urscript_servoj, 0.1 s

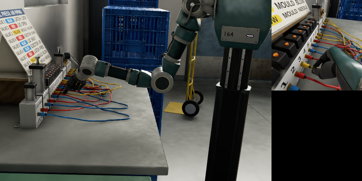R joints 2 17 65 86 -32 -71 103, 175 -730 53, 26 -50 -82, -89 -45 -1, 0, tips 15 37 125, 16 53 126, 6 43 71, -10 40 63, -21 39 57. Torso joints 761. Base. Camera 1324 164 492, -87 -40 -28, -43 90 5
servoj([0.0331, 0.2952, 1.1389, 1.4950, -0.5665, -1.2317, 1.7908])
rq_move(255)
set_thumb([0.015, 0.037, 0.125])
set_index([0.016, 0.053, 0.126])
set_middle([0.006, 0.043, 0.071])
set_ring([-0.010, 0.040, 0.063])
set_little([-0.021, 0.039, 0.057])
set_torso([0.761])
set_base([0.000, 0.000, 0.0000])

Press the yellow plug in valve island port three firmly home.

servoj([0.0303, 0.2910, 1.1403, 1.5022, -0.5648, -1.2323, 1.7890])
rq_move(254)
set_thumb([0.017, 0.060, 0.117])
set_index([0.020, 0.032, 0.117])
set_middle([0.006, 0.043, 0.069])
set_ring([-0.010, 0.040, 0.061])
set_little([-0.020, 0.040, 0.055])
set_base([0.000, 0.000, 0.0002])
